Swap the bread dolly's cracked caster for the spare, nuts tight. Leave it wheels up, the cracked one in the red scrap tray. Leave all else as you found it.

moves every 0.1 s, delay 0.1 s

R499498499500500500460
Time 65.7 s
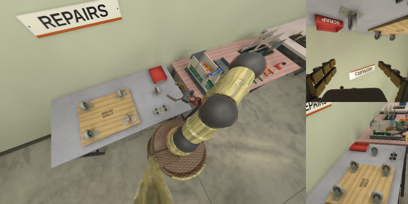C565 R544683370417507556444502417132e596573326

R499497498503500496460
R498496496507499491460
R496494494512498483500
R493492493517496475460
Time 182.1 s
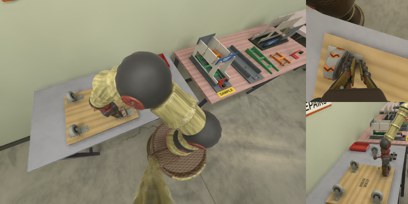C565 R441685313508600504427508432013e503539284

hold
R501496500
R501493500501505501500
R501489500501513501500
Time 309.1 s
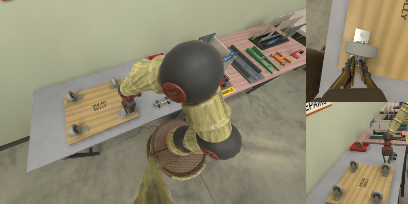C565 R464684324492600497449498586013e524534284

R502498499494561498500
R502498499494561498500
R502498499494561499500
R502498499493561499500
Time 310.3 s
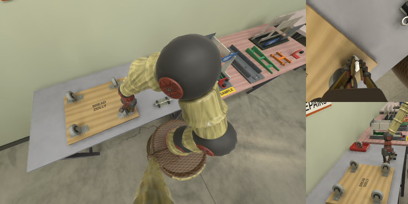C565 R464684324492600498586506449012e522533286

R502498499494561498500
R502498499494560499500
R502498499494557499500
R502498500494551499510
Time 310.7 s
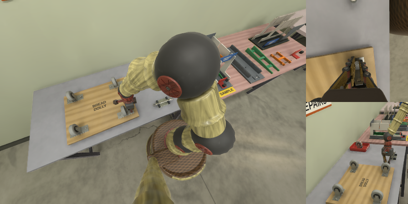C565 R464684324492600498517499401012e521532286

R502498500496532500509
R502498499498512500500
R502498499499502500500
hold
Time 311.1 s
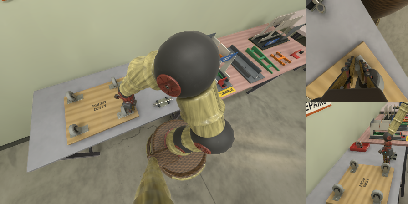C565 R464684323492600497478495403019e521532286

hold
R501498501500499500500
R501494500501495500500
R501490500501487501500
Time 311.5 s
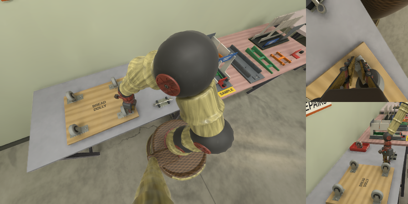C565 R464684324493600496479495402020e521532287

R501490500503468502500
R502495499504450501500
R502498499505441501500
R502498500505440502500
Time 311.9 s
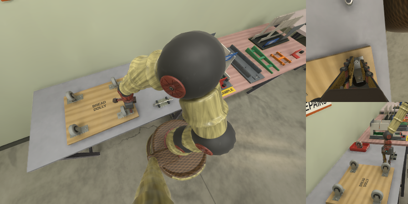C565 R464682324493600496531499405021e522531285

R502498500505439502500
R502498500505439502500
R501499500505439502500
R501499499505439502500
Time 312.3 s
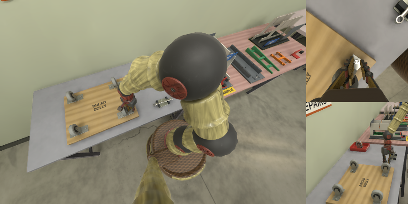C565 R465682324492600496593506463021e523532285

R501498499506439502500
R500498499506439502500
R501498499505439502500
R502499500505439502500
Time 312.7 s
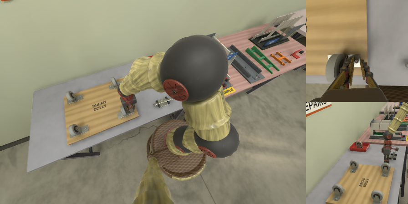C565 R464682324492600497587508548021e523532284

R502498500505440502500
R502498500505440501500
R501498499506439501500
R500499499506439502500
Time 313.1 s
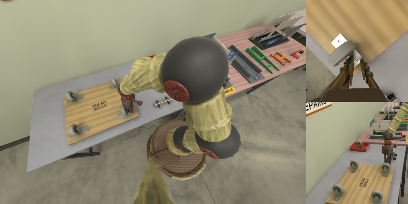C565 R465682324493600496519505598021e524533284

R500498499505439502500
R501498499505439502500
R501499499505439502500
R501499499505439502500
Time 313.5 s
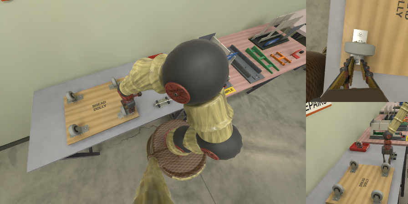C565 R464682324492600497437498577021e524533284

R501498499505439502500
R501498499506440502500
R501498499505446502500
R501498500504456501500
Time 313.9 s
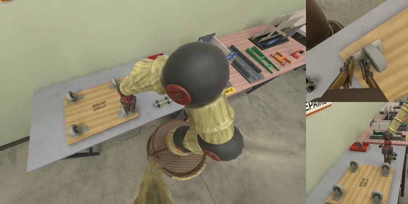C565 R464682323492600497400492502021e525534283

R501498500502474501500
hold
R502499499
R502499499500500500500
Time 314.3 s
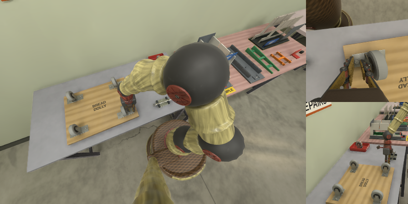C565 R464682324492600496405491470021e525534283

hold
R501498499500502500500
R501498500499514500500
R501499500499524499500
R501504500499519499500
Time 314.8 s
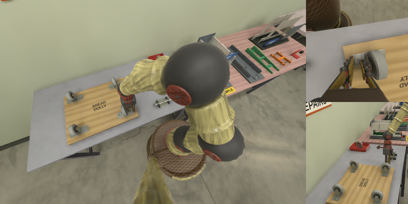C565 R464682324492600496403491477021e525534283

R501507499500508500479
R501505499
hold
hold
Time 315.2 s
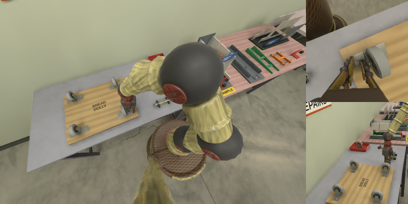C565 R464684324492600497400492494021e524535284

hold
hold
hold
hold
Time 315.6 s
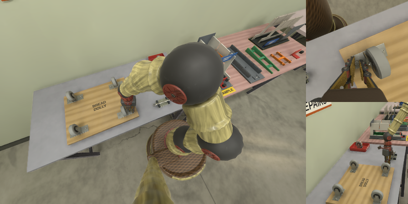C565 R464684324492600497400492494014e524535284

hold
hold
R502498500499503500500
R502498500498516500500
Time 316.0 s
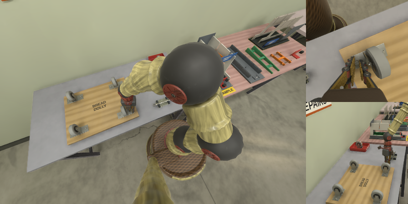C565 R464684324492600497400492494013e524535284

R502498499497532499500
R502498499496547499500
R502498499495557499500
R502498499494561499500
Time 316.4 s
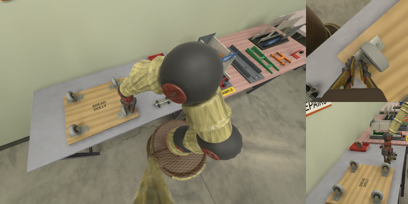C565 R464684324492600497406494534013e524535284

R502499499494561499500
R502499499494561498500
R502499499494561498500
R502498499494561498500
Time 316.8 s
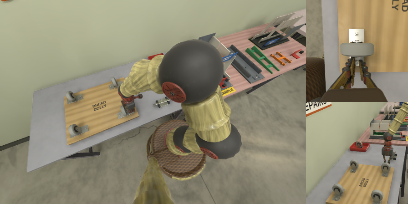C565 R464685324492600498466499594012e523534285

R502498499494561499500
R502498499493561499500
R502498499493561500500
R502498499494561499500
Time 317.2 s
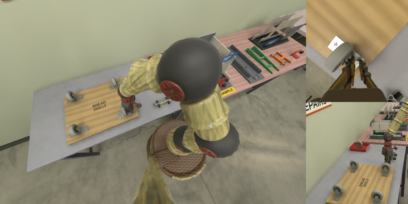C565 R464685324493600498551505586012e522534285

R502498499494561499500
R501498499494561499500
R501498499494561500500
R501498499494561499500
